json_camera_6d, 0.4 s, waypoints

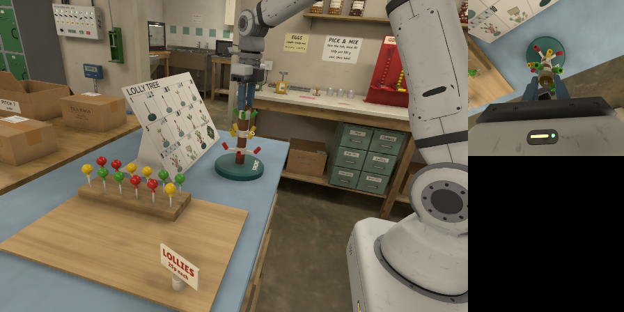R 36 -159 821, -8 90 42, 60 -29 74, 33. Base. Camera 421, 8 -90 -42
{"arm": {"position": [0.036, -0.159, 0.821], "rotation": [-0.796, -0.310, 0.520, 0.601, -0.294, 0.743], "gripper": 0.033}, "base": [0.000, 0.000, 0.000]}

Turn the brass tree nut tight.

{"arm": {"position": [0.036, -0.161, 0.820], "rotation": [-0.995, -0.049, -0.083, -0.054, -0.427, 0.903], "gripper": 0.033}, "base": [0.000, 0.000, 0.000]}
